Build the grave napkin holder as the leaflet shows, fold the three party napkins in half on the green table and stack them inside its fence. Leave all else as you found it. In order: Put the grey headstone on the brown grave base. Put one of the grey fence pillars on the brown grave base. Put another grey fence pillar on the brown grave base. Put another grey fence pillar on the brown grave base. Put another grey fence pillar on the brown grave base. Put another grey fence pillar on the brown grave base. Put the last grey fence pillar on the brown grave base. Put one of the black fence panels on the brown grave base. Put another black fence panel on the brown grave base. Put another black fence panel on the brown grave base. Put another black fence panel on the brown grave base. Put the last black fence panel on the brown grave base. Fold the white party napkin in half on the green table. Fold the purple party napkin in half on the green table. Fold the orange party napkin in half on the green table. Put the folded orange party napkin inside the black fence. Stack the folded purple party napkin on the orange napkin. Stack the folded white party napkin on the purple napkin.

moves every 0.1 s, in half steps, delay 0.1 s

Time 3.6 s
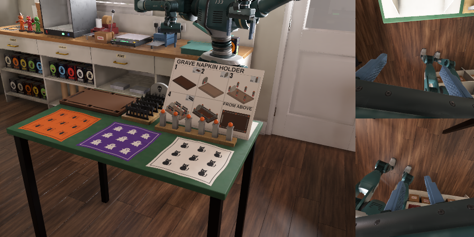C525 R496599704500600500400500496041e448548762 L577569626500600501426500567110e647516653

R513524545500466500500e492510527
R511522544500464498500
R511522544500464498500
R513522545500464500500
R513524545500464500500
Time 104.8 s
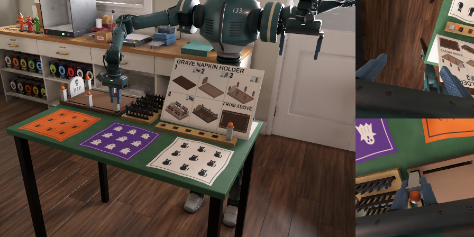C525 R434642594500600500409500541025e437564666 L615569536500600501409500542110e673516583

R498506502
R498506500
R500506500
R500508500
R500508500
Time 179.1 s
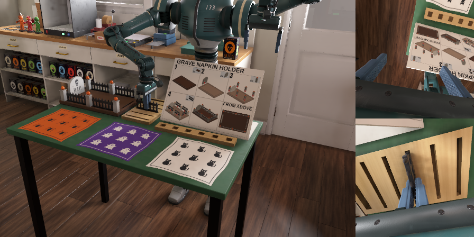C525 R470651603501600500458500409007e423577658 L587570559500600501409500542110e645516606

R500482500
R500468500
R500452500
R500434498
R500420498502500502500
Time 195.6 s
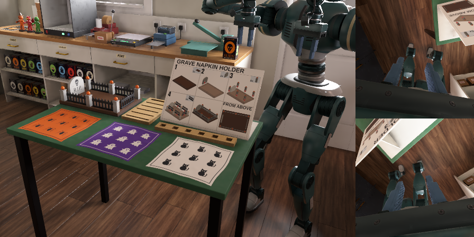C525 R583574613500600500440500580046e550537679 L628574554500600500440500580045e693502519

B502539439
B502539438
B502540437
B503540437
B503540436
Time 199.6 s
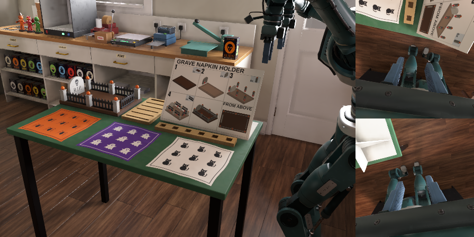C525 R619574601500600500544500590046e663537659 L586574533500600500544500590045e585502460

B500523500
B500526500
B500528499
B500529499
B500530500
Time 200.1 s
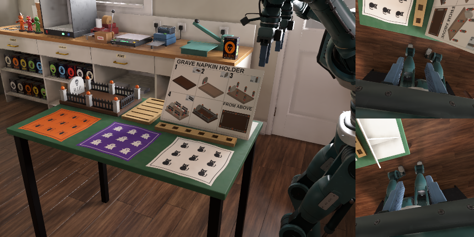C525 R613574588500600500544500590046e657537647 L580574521500600500544500590045e578502447

B500533500
B500534500
B500536500
B500537500
B500538499
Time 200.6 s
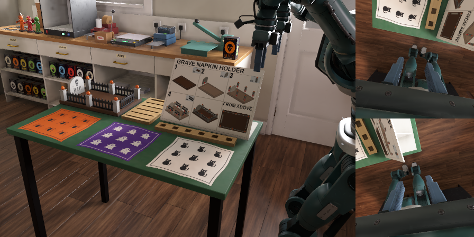C525 R605574571500600500544500590046e649537630 L572574504500600500544500590045e570502431

B500539499
B500539500
B500540500
B500540500
B500540500
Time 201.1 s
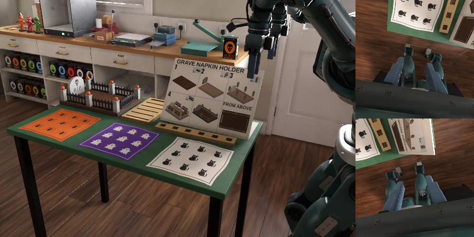C525 R595574552500600500544500590046e640537611 L562574485500600500544500590045e561502411

B500540500
B500540500
B500539500
B500539499
B500538499
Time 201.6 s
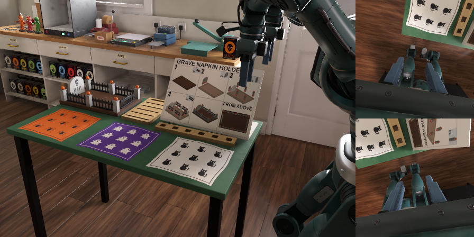C525 R586574533500600500544500590046e630537591 L553574465500600500544500590045e551502392

B500538500
B500536500
B500535500
B500534500
B500532500
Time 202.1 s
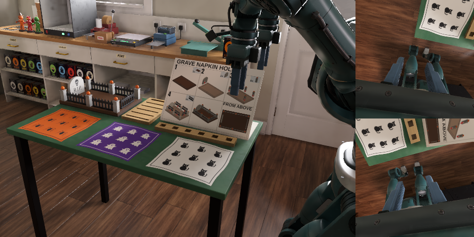C525 R577574515500600500544500590046e622537574 L544574448500600500544500590045e543502375

B500530500
B500528500
B500527499
B500525499
B500522500
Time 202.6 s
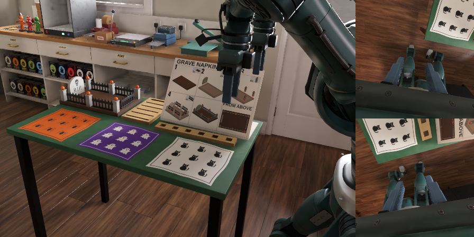C525 R571574502500600500544500590046e615537560 L538574434500600500544500590045e536502361

B500519500
B500517500
B500515500
B500513500
B500510500
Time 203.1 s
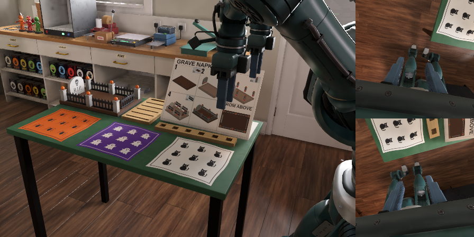C525 R567574494500600500544500590046e611537552 L534574426500600500544500590045e532502353

B500507500
B500505500
hold
hold
hold
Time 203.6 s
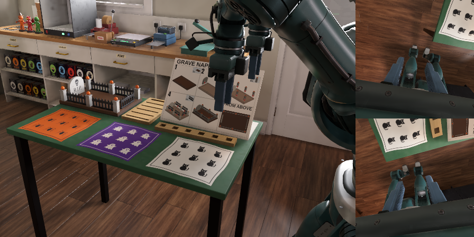C525 R566574492500600500544500590046e610537550 L533574424500600500544500590045e531502351

hold
B500501498
B500504494
B500507490
B500509485
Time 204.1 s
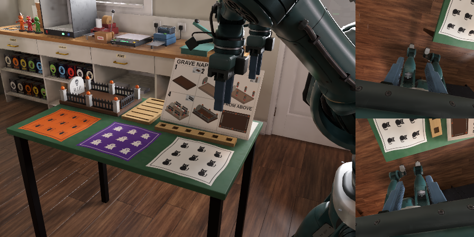C525 R566574492500600500546500589046e612537549 L532574425500600500546500589045e529502351

B500511481
B500514477
B500516473
B500519468
B501521464
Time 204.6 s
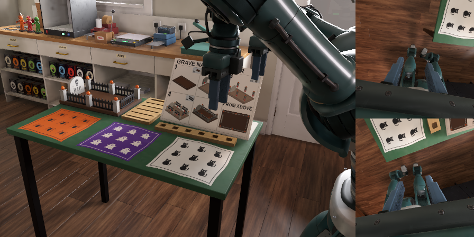C525 R570574489500600500554500584046e620537543 L529574426500600500554500584045e519502353

B501523461
B501526457
B500528453
B501529450
B501531448
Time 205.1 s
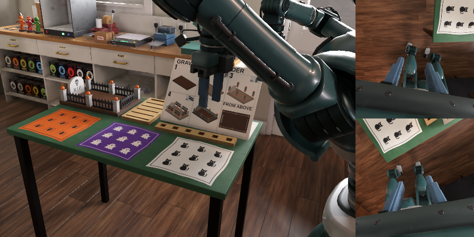C525 R575574485500600500567500574046e633537529 L524574429500600500567500574045e502502360

B501533445
B501534443
B502535440
B502537438
B502538436
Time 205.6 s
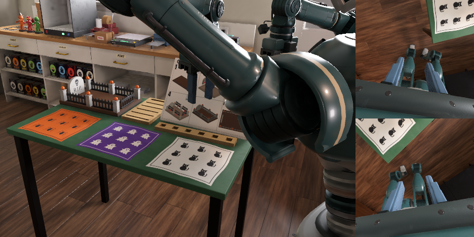C525 R580574479500600500582500558046e646537509 L518574435500600500582500558045e482502372

B502539434
B502539433
B502539433
B502540433
B502541432
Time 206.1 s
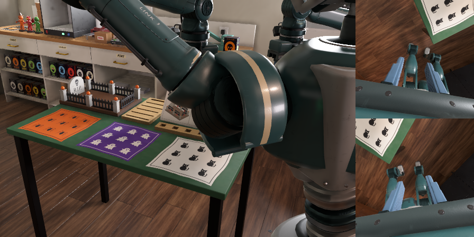C525 R584574470500600500594500535046e656537482 L514574443500600500593500536045e462502391

B502540432
B502540432
B502539433
B501539434
B501538435
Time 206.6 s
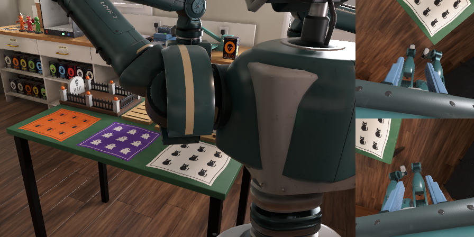C525 R585574460500600500599500511046e659537454 L511574452500600500599500511045e448502414

B502538436
B502537438
B502535441
B501533443
B501532445
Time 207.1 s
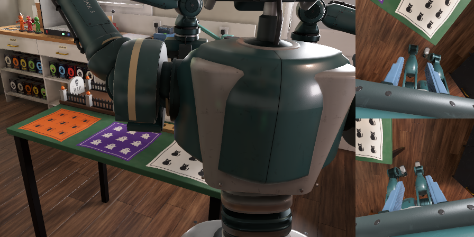C525 R585574451500600500599500488046e655537428 L510574460500600500599500488045e441502438

B501531448
B501529451
B501527454
B501525458
B500523462
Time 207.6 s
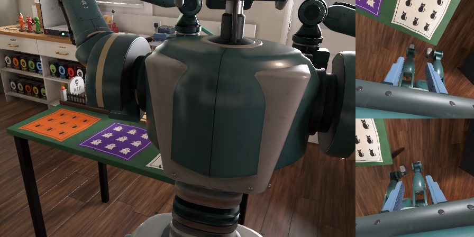C525 R583574444500600500595500470046e647537409 L511574467500600500595500470045e439502457

B500521465
B500518469
B500516473
B500513478
B500511482
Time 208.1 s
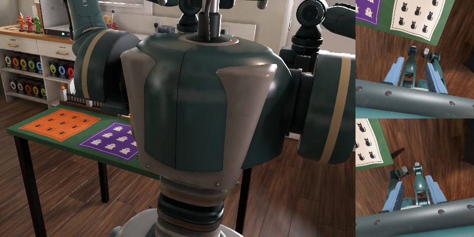C525 R581574440500600500592500460046e642537400 L512574470500600500592500460045e439502467

B500508486
B500505490
B500503495
B501502499
B502506500
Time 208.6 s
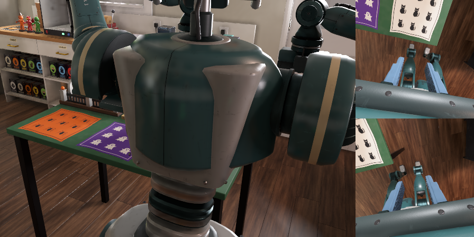C525 R581574439500600500590500457046e639537395 L513574472500600500590500457045e439502473

B503512500
B504519500
B506524500
B507528500
B508532500
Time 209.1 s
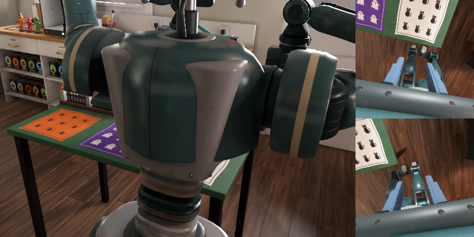C525 R572574446500600500590500457046e631537402 L504574478500600500590500457045e431502479

B508534500
B508535500
B508535501
B508534501
B508531500
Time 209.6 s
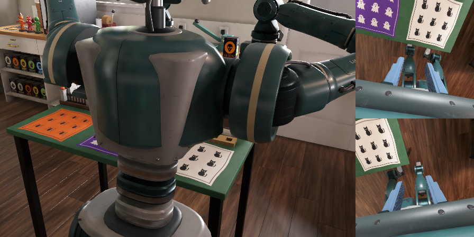C525 R557574458500600500590500457046e616537415 L489574491500600500590500457045e416502491

B507527500
B506522500
B504517500
B503512500
hold
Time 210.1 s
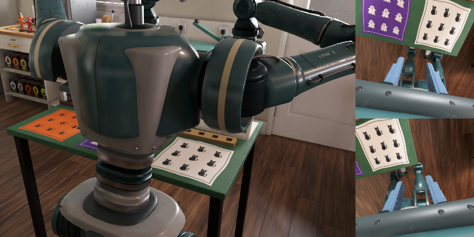C525 R548574466500600500590500457046e607537422 L480574498500600500590500457045e407502499

hold
hold
hold
hold
hold
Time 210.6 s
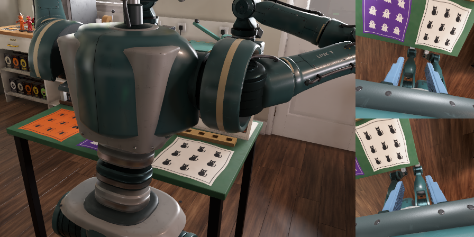C525 R548574466500600500590500457046e607537422 L480574498500600500590500457045e407502499

L500500502
L497500506500498500500
L490500513502494500500
L483500520504488499500
L478500525504486499500e476498486
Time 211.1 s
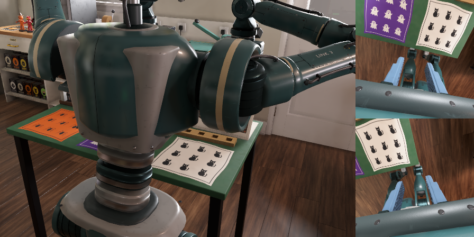C525 R548574466500600500590500457046e607537422 L478574501500600502592500461045e405503498

L471500530504482499500e472498483
L466502535507478497500e466502483
L457502540507476497500e458506481
L451504541507474497500e455510479
L447506542507472497500e453514476
